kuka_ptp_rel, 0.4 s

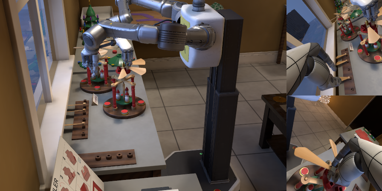R joints 90 59 -83 132 115 -46 -35, 433 -39 283, 0 0 -100, -43 90 0, 9, tips 16 33 134, 17 69 136, 7 47 80, -11 44 71. L joints 94 80 -84 108 124 -52 -30, 615 259 372, 0 0 -100, -34 94 0, 9, tips 15 -32 135, 16 -68 135, 7 -47 80, -11 -43 71. Torso joints 775. Base. Camera 543 1747 1015, -9 -88 -47, -99 12 -2

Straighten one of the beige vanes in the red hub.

R: GRIP(1.6)
R: SET_thumb({thumb_x 0.5, thumb_y 4.9, thumb_z -0.1})
R: SET_index({index_x 0.5, index_y -4.9, index_z 0.1})
L: GRIP(9.6)
